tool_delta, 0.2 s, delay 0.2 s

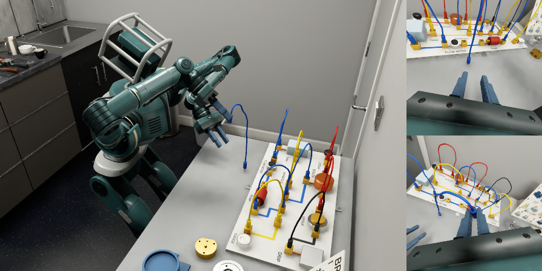R 70 545 957, 69 65 -32, 5 -48 -87, 12. L 62 750 1111, 56 58 -60, -73 0 -68, 30. Base. Camera 844, -1 54 84, 100 2 0

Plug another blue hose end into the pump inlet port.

R498500502500500500488 L500501500 B500500500
